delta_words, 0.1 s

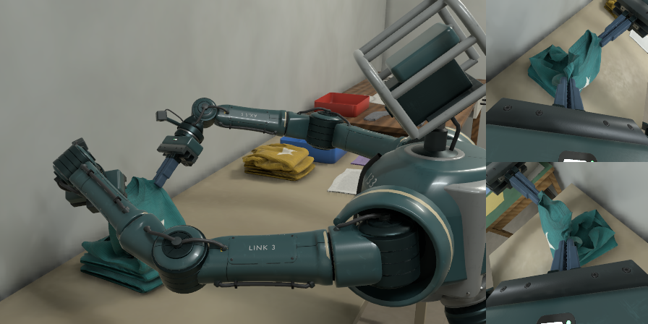R -197 475 1346, -49 66 -57, -63 18 75, 3. L -275 476 1202, 13 66 74, 98 -18 -2, 3. Base. Camera 676, 0 30 95, 100 0 0

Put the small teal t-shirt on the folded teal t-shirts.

R left 21 down 10 away 11 tipnear 1 cw 8 tipright 1 close 1 L left 21 down 10 away 13 ccw 8 tipright 2 close 1
